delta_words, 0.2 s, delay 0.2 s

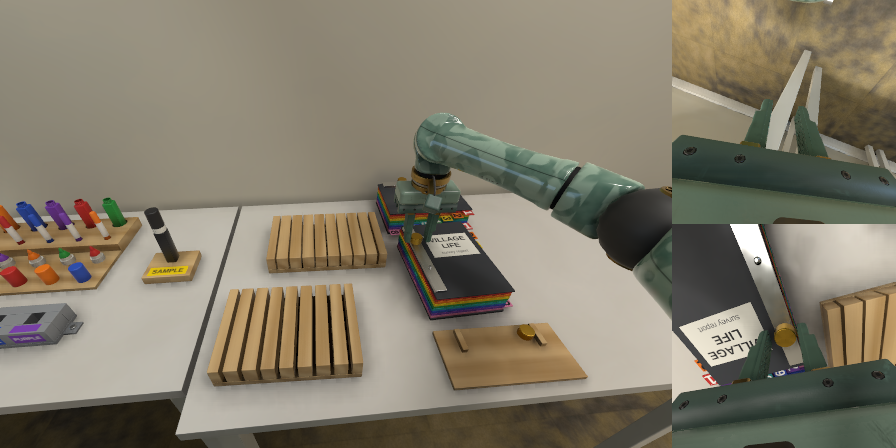R 173 395 480, 0 100 -1, -100 0 -3, 32. L -189 674 83, 18 96 24, -97 21 -13, 28. Base. Head -12 37. Camera 1336, 0 61 80, 100 0 0

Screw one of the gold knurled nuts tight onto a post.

R right 0 ccw 51 L right 0 B500500500
